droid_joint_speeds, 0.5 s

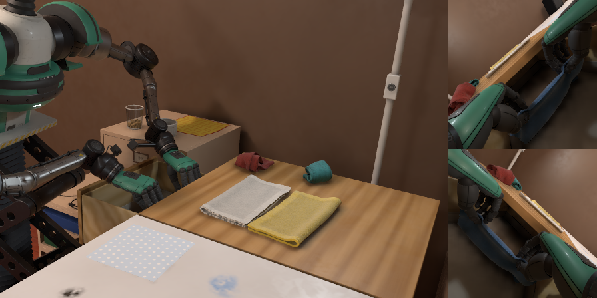R joints 40 30 -80 115 -24 -77 82, 437 6 97, 33 3 -94, 94 8 33, 0, tips 16 43 123, 22 59 125, 4 57 124, -12 54 122, -27 56 109. L joints 62 66 -94 117 -15 -26 84, 474 146 94, 28 -17 -95, -81 49 -33, 1, tips 16 -41 123, 21 -57 125, 4 -56 125, -12 -51 121, -27 -53 109. Torso joints 167. Base. Camera 873 -1017 670, -23 92 -33, 96 26 7

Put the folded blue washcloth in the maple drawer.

[0.00, 0.00, 0.04, 0.08, 0.25, -0.05, -0.14, 1.00, 0.000, 0.000, 0.000, 0.000, 0.000, 0.000, 0.000, 0.000, 0.000, 0.000, 0.000, 0.000, 0.000, 0.000, 0.000, 0.25, 0.04, -0.22, 0.08, 0.50, -0.02, -0.37, 1.00, 0.000, 0.000, 0.000, 0.000, 0.000, 0.000, 0.000, 0.000, 0.000, 0.000, 0.000, 0.000, 0.000, 0.000, 0.000, 0.000, 0.000, 0.000, 0.000]
